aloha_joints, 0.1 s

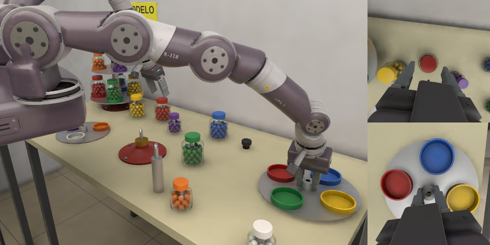R joints 28 92 1 36 22 41 -66, 613 -421 27, 30 12 -95, 39 -92 1, 29. L joints 8 42 30 81 -1 6 1, 560 261 131, 35 5 -93, 15 -99 0, 70. Torso joints 828. Base. Camera -46 -817 493, 52 77 -38, 83 -56 -2
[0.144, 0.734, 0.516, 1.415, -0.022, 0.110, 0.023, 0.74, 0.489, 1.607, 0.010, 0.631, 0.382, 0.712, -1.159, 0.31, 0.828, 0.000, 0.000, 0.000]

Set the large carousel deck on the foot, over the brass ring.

[0.144, 0.733, 0.517, 1.417, -0.019, 0.108, 0.020, 0.74, 0.487, 1.485, 0.055, 0.734, 0.393, 0.687, -1.174, 0.21, 0.828, 0.000, 0.000, 0.000]
